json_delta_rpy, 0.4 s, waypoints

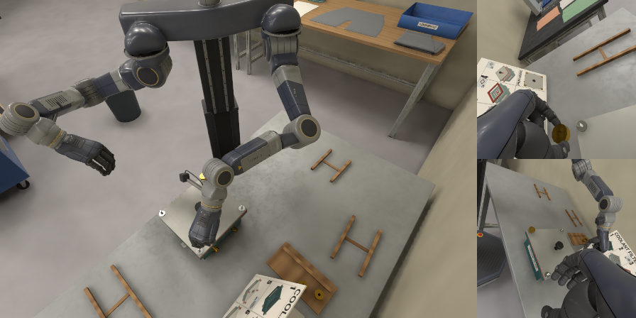R 267 -436 321, 0 -1 -100, 26 97 -1, 40, tips 15 19 124, 21 74 126, 4 74 125, -13 75 122, -28 76 109. L 526 -162 182, 0 0 -100, -79 62 1, 13, tips 15 -27 124, 15 -66 125, 6 -45 62, -10 -42 56, -22 -42 50. Base. Camera 855 -88 916, -64 10 -76, 22 97 -5

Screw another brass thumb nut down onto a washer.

{"right": {"position": {"x": -0.1, "y": 0.4, "z": 0.1}, "thumb": {"thumb_x": 0.1, "thumb_y": -0.2, "thumb_z": 0.0}, "index": {"index_x": 0.0, "index_y": -0.5, "index_z": 0.0}, "middle": {"middle_x": 0.0, "middle_y": -0.1, "middle_z": -0.1}, "ring": {"ring_x": 0.0, "ring_y": 0.1, "ring_z": 0.0}, "little": {"little_x": -0.4, "little_y": 0.4, "little_z": -0.1}}, "left": {"position": {"x": 2.4, "y": -27.7, "z": -10.4}, "rotation": {"roll": -0.2, "pitch": -0.1, "yaw": -2.2}, "grip": 0.00, "thumb": {"thumb_x": 0.9, "thumb_y": -8.0, "thumb_z": -1.6}, "index": {"index_x": 1.1, "index_y": 8.9, "index_z": -2.1}, "middle": {"middle_x": 0.0, "middle_y": 0.0, "middle_z": -0.1}, "ring": {"ring_x": -0.1, "ring_y": 0.2, "ring_z": 0.5}, "little": {"little_x": 0.3, "little_y": 0.0, "little_z": -0.1}}, "base": {"forward": -0.1, "left": 0.0, "turn_left": 0.0}}
